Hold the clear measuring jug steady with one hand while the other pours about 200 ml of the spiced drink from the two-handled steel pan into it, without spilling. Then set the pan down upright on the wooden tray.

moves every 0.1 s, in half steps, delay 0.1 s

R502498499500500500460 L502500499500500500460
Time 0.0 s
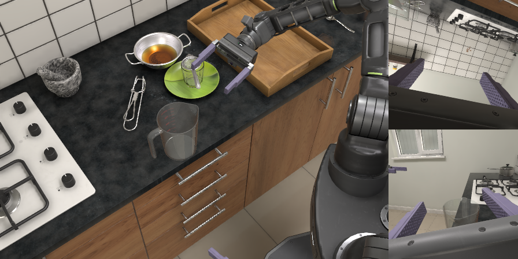C551 R502722472435507424424482563110e615677498 L489723335428507569431506428110e586650302

R496500506503502501460 L496500506500502500460
R487504516508504503460 L489502515498504501460
R479510523523506510500 L477506535487508510500
R473514530543508517460 L463510553472512522460
R470516538562510521460 L457514566457516534460
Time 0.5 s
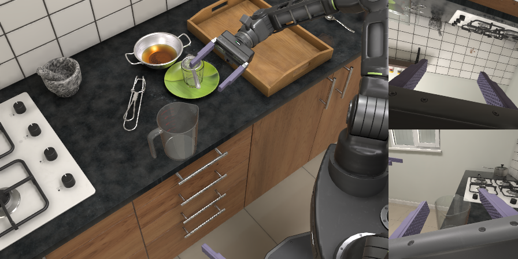C551 R498724477432513428428469562093e614677498 L485724341431509572427497431094e581650304

R468520540573508521460 L459518572446516544460
R468520540576504520460 L464518572442516550460
R468520540580498518461e491468476 L467518575442518550460
R469520542582494513500e484470476 L470518576442520550465
R470520544581490509500e476468473 L474520577443520552500
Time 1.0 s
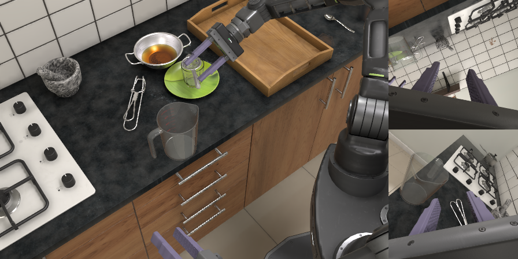C551 R489730488425544450440423522048e612669492 L474729361438519576433436462049e568649312

R472520543579486506500e469470471 L478522575444520554500
R472520545580482501500 L480522574444522554500
R472520543580478495500 L484520575444524554500
R474520542577474489500 L489520575445524551500
R475520542576470485500 L490522575448524553500e482500552
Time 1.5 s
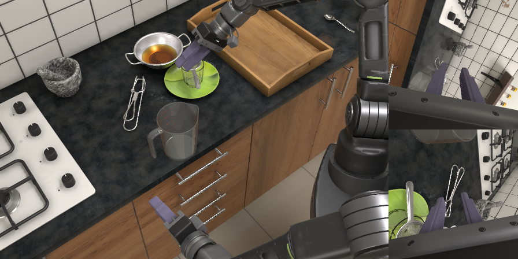C551 R480737501431570481445432452032e603662485 L468735383443530576474405518028e560650322

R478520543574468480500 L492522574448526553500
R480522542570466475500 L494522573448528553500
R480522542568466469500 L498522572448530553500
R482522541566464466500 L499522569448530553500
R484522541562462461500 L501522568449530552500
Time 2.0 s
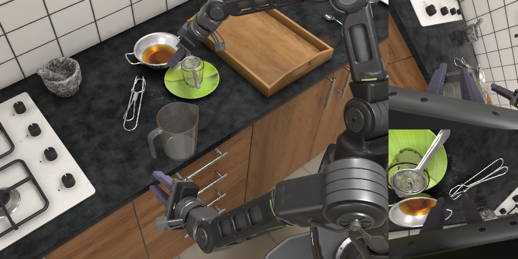C551 R473743513449585513463492408032e588662483 L465742404446540574531427562028e556651337

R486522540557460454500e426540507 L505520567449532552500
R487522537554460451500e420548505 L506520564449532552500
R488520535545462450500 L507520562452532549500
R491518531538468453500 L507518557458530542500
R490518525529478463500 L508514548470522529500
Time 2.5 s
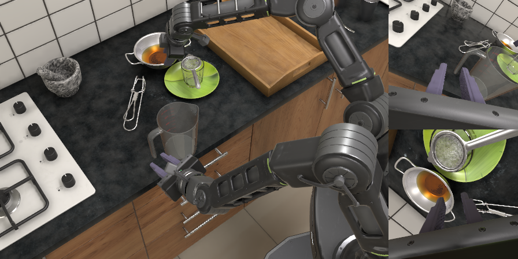C551 R468748524476588541509545411032e569672483 L466748423447548570574485566028e557653356

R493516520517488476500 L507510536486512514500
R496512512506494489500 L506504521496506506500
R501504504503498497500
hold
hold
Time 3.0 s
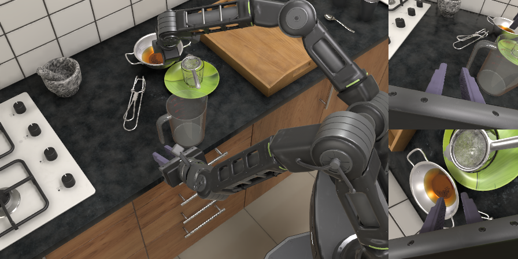C551 R466751528485586549525551418032e559680482 L467751430448550570580500560028e558655364

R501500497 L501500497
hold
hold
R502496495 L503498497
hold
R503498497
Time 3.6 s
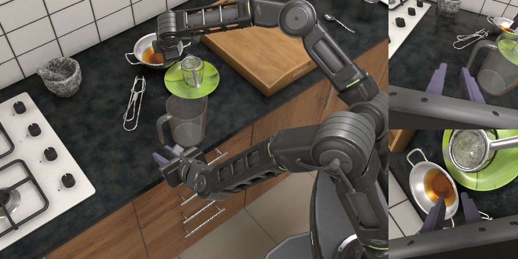C551 R466752528485586549525551418032e559680482 L467751430448550570580500560028e558655364

hold
hold
R500504500 L511492511
R499514503 L519490527500502500500
R497524510 L522496545500504500500
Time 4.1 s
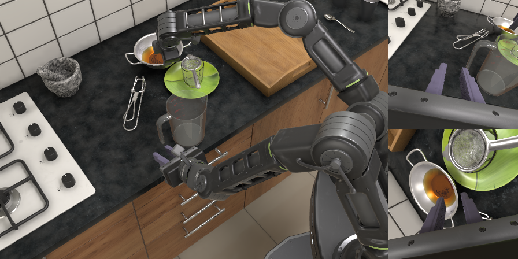C551 R466752528485586549525551418032e559680482 L468750431448550570580500560028e559655364

R495530515 L519504559500506500500
R495532515 L503518563500506500500
R496532517 L484528558500504500500
R496532517 L474532549
R498530516 L474528542
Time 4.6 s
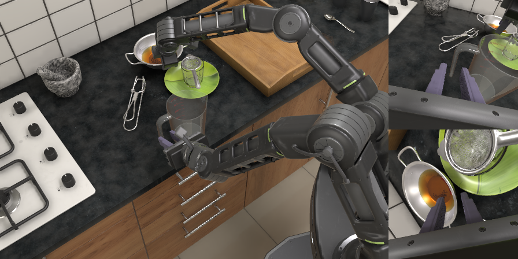C551 R464761532485586549525551418032e556685483 L469754447452550572583500556028e558660373

R497526514 L479522534
R497522514 L484518525
R499516509 L489512515
R501508504 L492506507
R502502499
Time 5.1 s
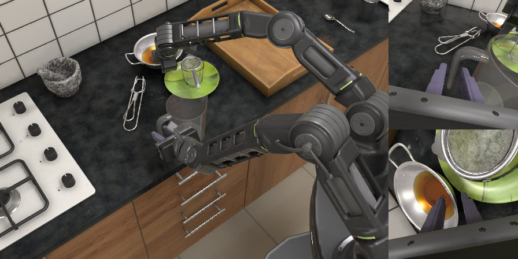C551 R463769537485586549525551418032e553690484 L464760456452550572583500556028e553668380

hold
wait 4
R501496497
R501494497 L501496497
hold
hold
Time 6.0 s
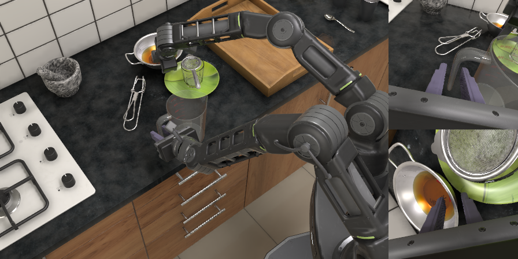C551 R463769537485586549525551418032e553691484 L463760456452550572583500556028e553669380

hold
R503498497500500500468 L504498499500500500472
hold
hold
L501498497
hold
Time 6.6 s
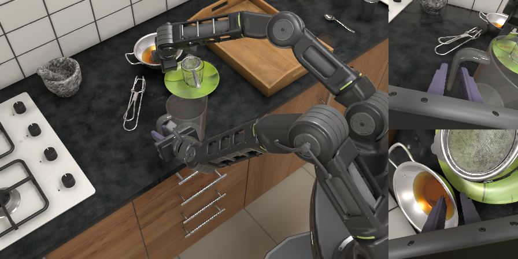C551 R463769537485586549525551418024e553690484 L463760457452550572583500556020e553669380

hold
hold
hold
hold
hold
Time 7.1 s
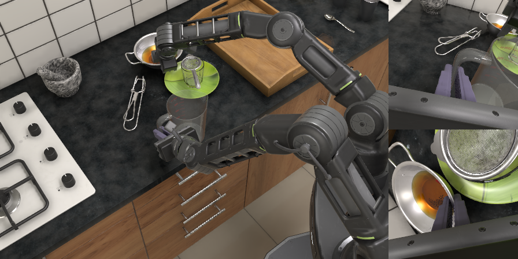C551 R463769536485586549525551417007e553691484 L463760457452550572583499556010e552669380

hold
R502496499
hold
hold
hold
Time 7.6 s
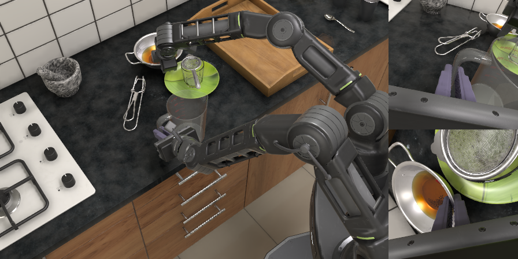C551 R463769536486586548525551417007e553691484 L463760457452550572583499556010e552669380

hold
hold
R502486499
R501476497
R501454491
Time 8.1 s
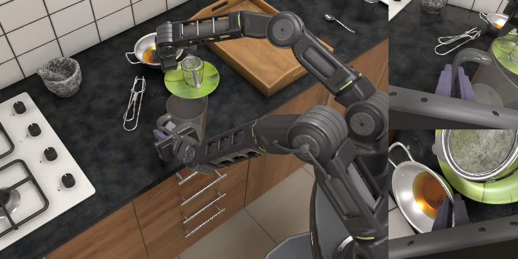C551 R463768537486587548525550417007e553691484 L463760457452550572583498556010e552669380

R502438478
R506420461505494502500e521456494
R511414444503488501500
R521420438503478501500
R531434436503470501500
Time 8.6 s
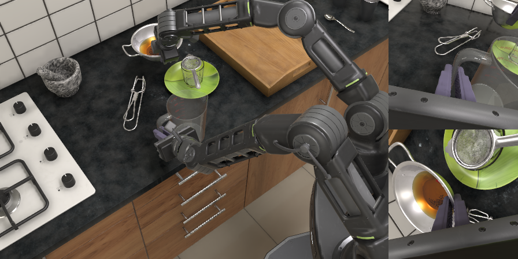C551 R465750527482586547530550419007e559681482 L463760457452550572583499556010e552669380

R537444441503466501500
R540450442502466499500
R544454442502464499500
R546458441503464501500
R550462442503466501500
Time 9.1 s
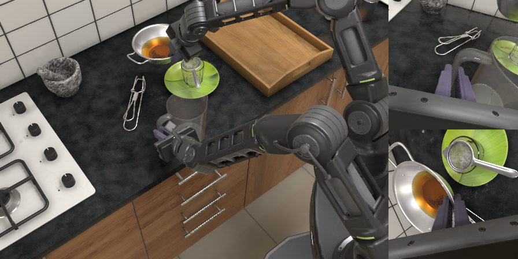C551 R475737511467586538556551434007e579663479 L463760457452550572583498556010e552669380

R553464443503466501500
R554468447503466501500
R557470448503466501500
R558474452504466499500
R559476458505466496500
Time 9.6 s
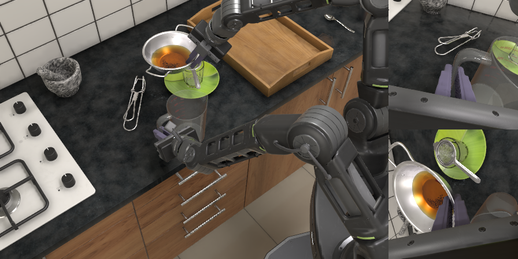C551 R490730496456586525575551457007e599649465 L463760457452550572583499556010e552669380

R557478465506466493500
R554478468507468491500
R552480473508470488500
R550482479510472487500
R545484483514472486500
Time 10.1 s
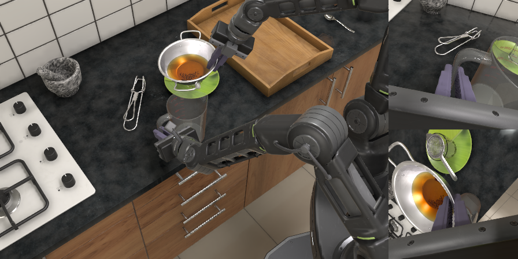C551 R505725487459590515589543486007e610644450 L463760456452550572583499556010e552669380

R542484486515472488500
R536486488512476491500e518498474
R530490488510482492500
R524494489507488495500
R515496490504492500500
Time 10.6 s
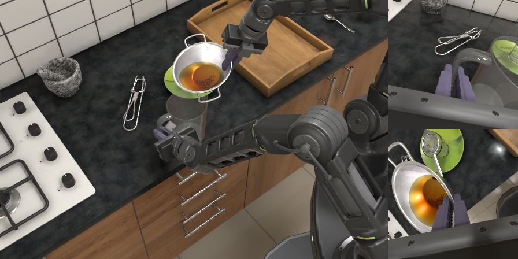C551 R515723484467593517594531511007e615644444 L463760456452550572583499556010e552669380

hold
R503494497
hold
R501494497500500504500
hold
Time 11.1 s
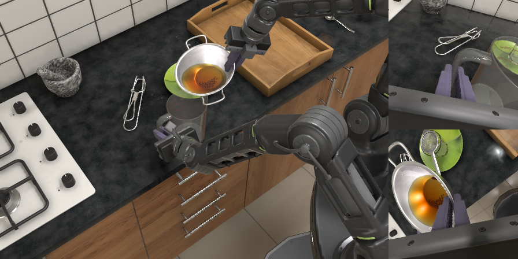C551 R517724483468593517594531513007e617644442 L463760456452550572583499556010e552669380

hold
R501494497501500504500
hold
hold
hold
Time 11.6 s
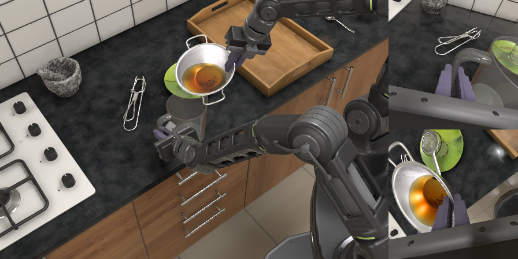C551 R517723483467593517594531513007e617644442 L463760456452550572583499556010e552669380

hold
hold
hold
hold
hold
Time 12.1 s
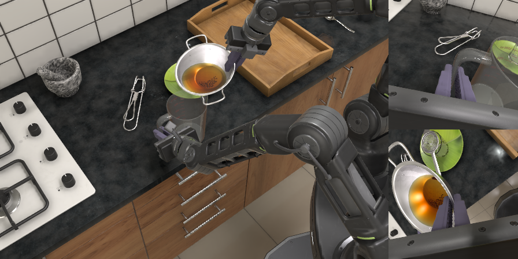C551 R517723483467593517594531513007e617644442 L463760456452550572583499556010e552669380

hold
hold
hold
hold
hold
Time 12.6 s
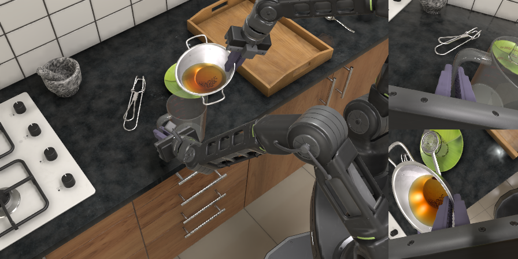C551 R517724483467593517594531513007e617644442 L463760456452550572583499556010e552669380

hold
hold
hold
hold
hold
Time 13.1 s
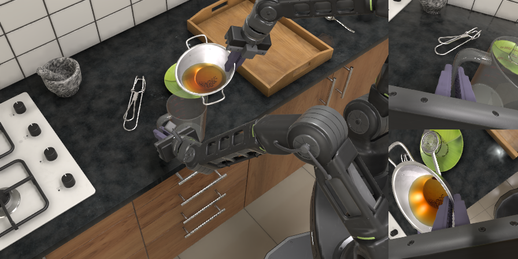C551 R517724483467593517594531513007e617644442 L463760456452550572583499556010e552669380

hold
hold
hold
hold
hold
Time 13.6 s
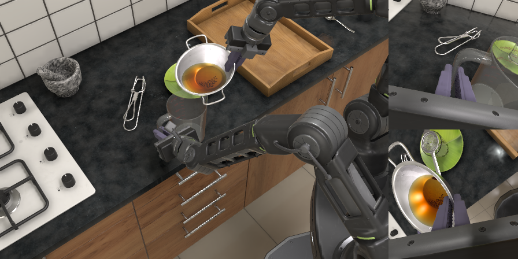C551 R517724483467593517594531513007e617644442 L463760456452550572583499556010e552669380

hold
hold
hold
hold
hold
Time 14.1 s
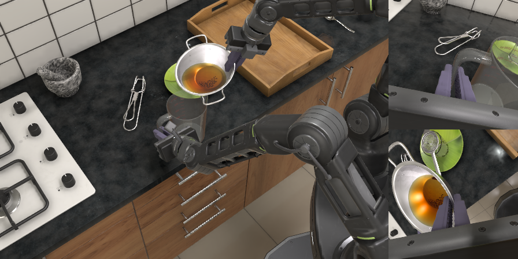C551 R517724483467593517594531513007e617644442 L463760456452550572583499556010e552669380

hold
hold
hold
hold
hold
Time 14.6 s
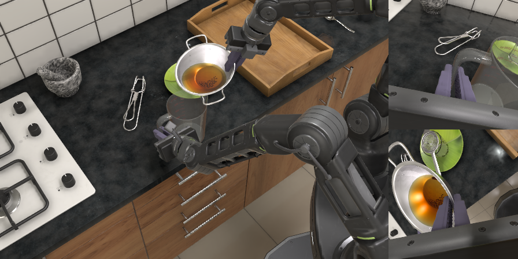C551 R517724483467593517594531513007e617644442 L463760456452550572583499556010e552669380

hold
hold
hold
hold
hold
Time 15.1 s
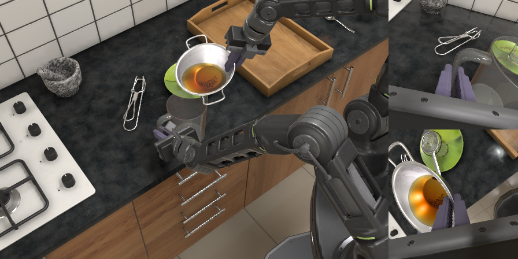C551 R517724483467593517594531513007e617644442 L463760456452550572583499556010e552669380

hold
Re495500491
Re490498480
Re486496469
Re481496458
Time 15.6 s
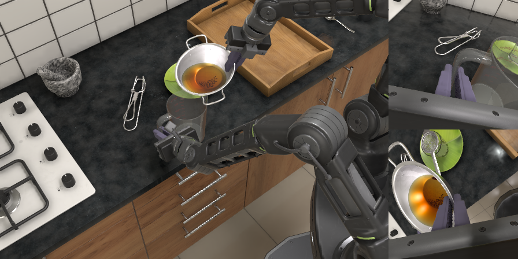C551 R517723483467593517594531513007e617643441 L463760456452550572583499556010e552669380

Re474494444
Re465494428
R500494496e457494418
R500490496506500500500e453494411
R498490494512502493500e459498445
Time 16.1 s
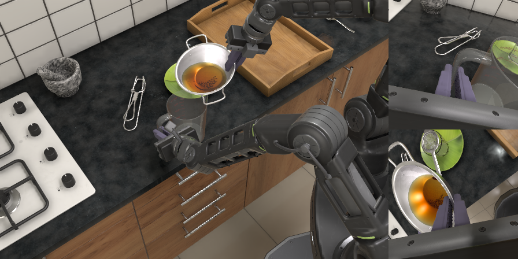C551 R517723483467593517594531513007e615643436 L463760457452550572583499556010e552669380

R497484493515500490500e474502478
R498480494517500489500
R495480491519500488500
R495482491515500490500
R497486493510498494500
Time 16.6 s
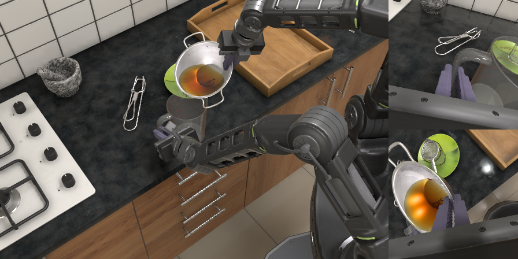C551 R515720482481593533598515516007e606643426 L463760456452550572583499556010e552669380

R498488494507498497500
R498490494506500500500
R499492496506500500500
R500492496504500499500
R500492494504500499500
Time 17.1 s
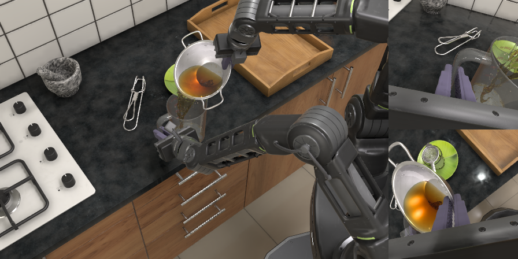C551 R515718481485591539598508518007e603643424 L463760456452550572583498556010e552669380

R498492494506500498500
R498492494506500498500
R498492494506500498500
R498492494506500498500
R498492494506500498500
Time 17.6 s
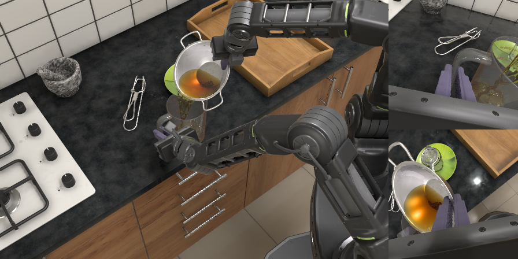C551 R514717480490590543598503518007e600643422 L463760456452550572583498556010e552669380

R500492494506500498500
R498492494506500498500
R498492494507500497500
R497490493507498497500
R497490493507500495500
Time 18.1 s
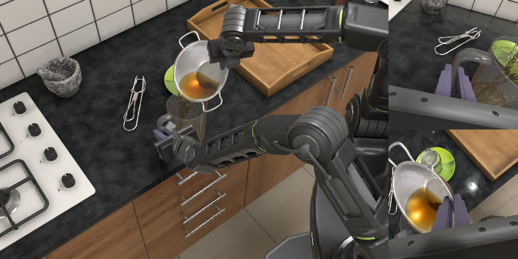C551 R513716479494588548598497518007e597644420 L463760456452550572583498556010e552669380

R497492493507500495500
R495492493507500497500
R497490493509500496500
R498490494509500495500
R497492493505500496500
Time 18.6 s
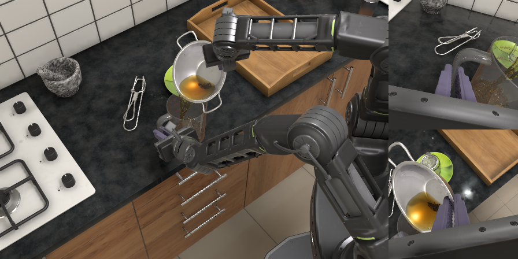C551 R512715478500584554598489517007e593645416 L463760456452550572583498556010e552669380

R499494496504500499500
R501494497
hold
R501496497
R502498499498500505500
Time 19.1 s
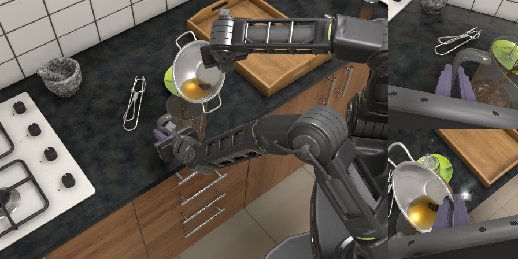C551 R511714477501583556598487517007e591646415 L463760456452550572583498556010e552669380

R508504505491500510500
R513508510484500515500
R513510512482500520500
R515510511480500521500
R512508508482500515500
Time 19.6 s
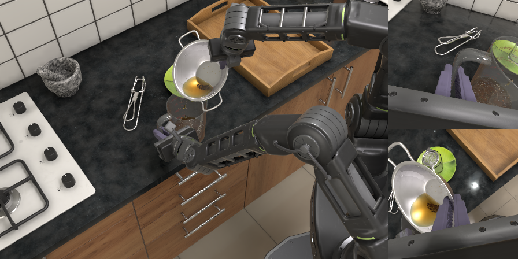C551 R514717480490589544598502518007e598644421 L463760456452550572583498556010e552669380

R508506503489500511500
hold
hold
hold
R501496497499500503500
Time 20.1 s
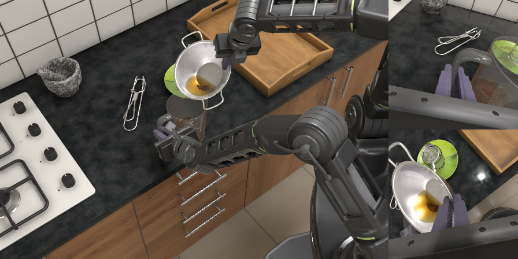C551 R515718481485591538598509518007e603643426 L463760456452550572583498556010e552669380

hold
hold
hold
hold
hold
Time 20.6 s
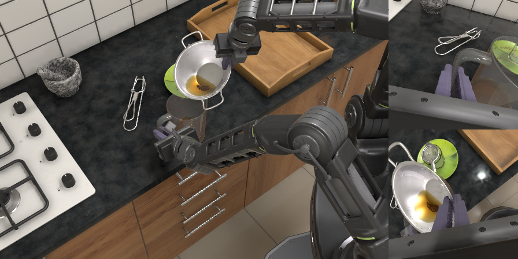C551 R515718481485592537598509518007e604643426 L463760456452550572583498556010e552669380

hold
hold
hold
hold
hold
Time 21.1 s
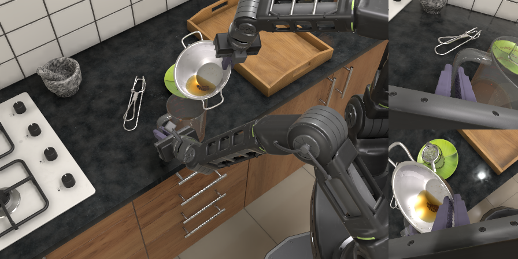C551 R515718481485592537598509518007e604643426 L463760456452550572583498556010e552669380

hold
hold
hold
hold
hold
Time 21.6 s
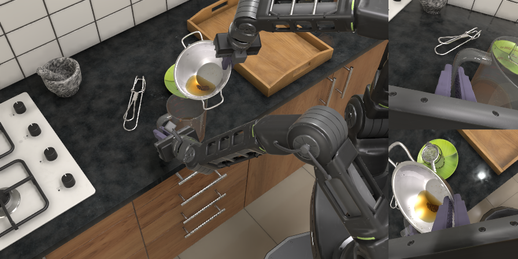C551 R515718481485592537598509518007e604643426 L463760456452550572583498556010e552669380

hold
hold
hold
hold
hold
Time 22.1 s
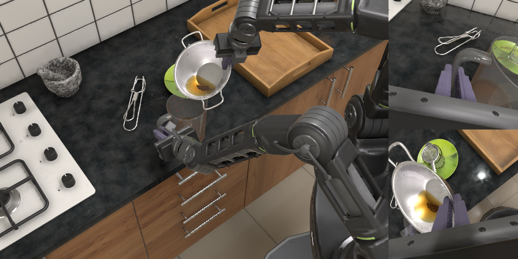C551 R515718481485592537598509518007e604643426 L463760456452550572583498556010e552669380

hold
hold
hold
hold
hold
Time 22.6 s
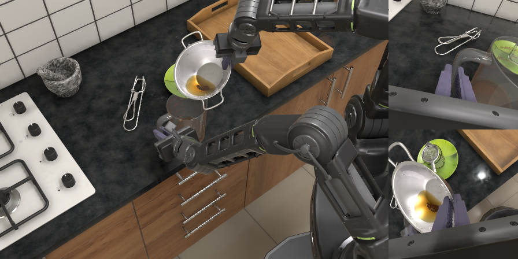C551 R515718481485592537598509518007e604643426 L463760456452550572583498556010e552669380

hold
hold
hold
hold
hold
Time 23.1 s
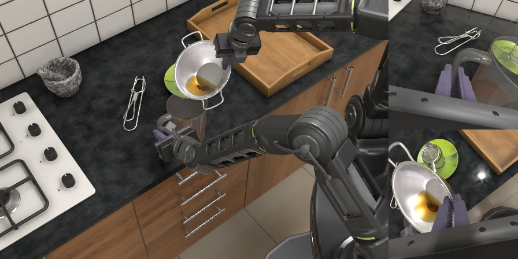C551 R515718481485592537598509518007e604643426 L463760456452550572583498556010e552669380

hold
hold
hold
hold
hold
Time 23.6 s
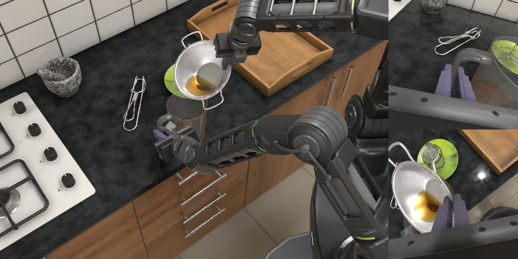C551 R515718481485592537598509518007e604643426 L463760456452550572583498556010e552669380

hold
hold
hold
hold
hold
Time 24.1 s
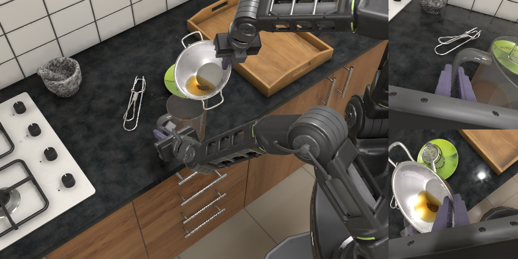C551 R515718481485592537598509518007e604643426 L463760456452550572583498556010e552669380

hold
hold
hold
hold
hold
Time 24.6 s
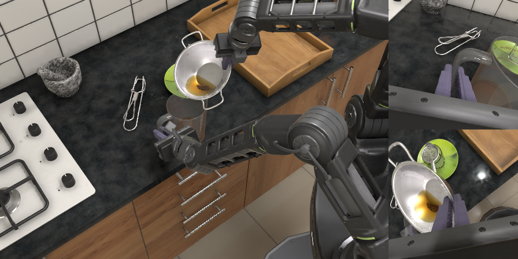C551 R515718481485592537598509518007e604643426 L463760456452550572583498556010e552669380

hold
hold
hold
hold
hold
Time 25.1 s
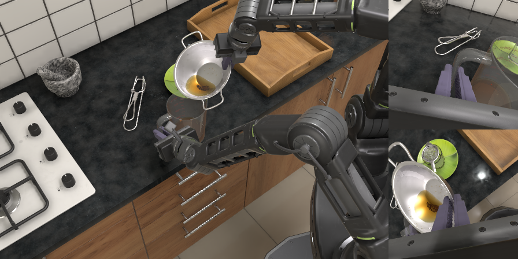C551 R515718481485592537598509518007e604643426 L463760456452550572583498556010e552669380

hold
hold
hold
hold
hold
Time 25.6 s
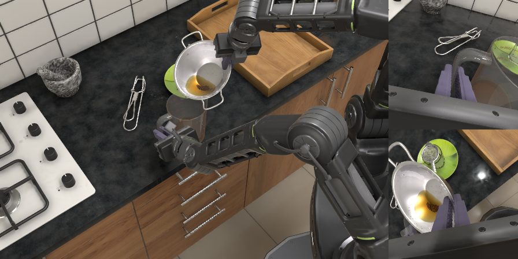C551 R515718481485592537598509518007e604643426 L463760456452550572583498556010e552669380

hold
hold
hold
hold
hold
